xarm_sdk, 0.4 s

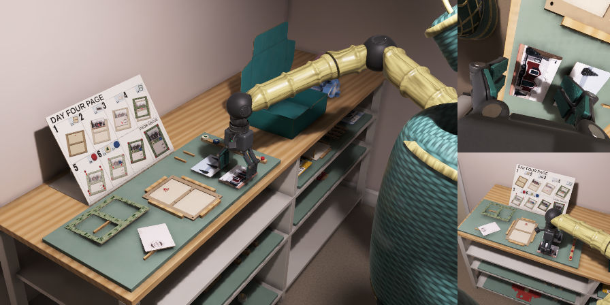R 731 61 60, 0 0 -100, 95 30 0, 96. Camera -425 1063 1044, 66 -55 -52, -63 -78 3
arm.set_servo_cartesian([731.2, 61.5, 59.9, -180.0, -0.2, 107.6])
arm.set_gripper_position(728)

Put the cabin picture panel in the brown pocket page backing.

arm.set_servo_cartesian([734.7, 52.9, 35.8, -180.0, -0.2, 107.1])
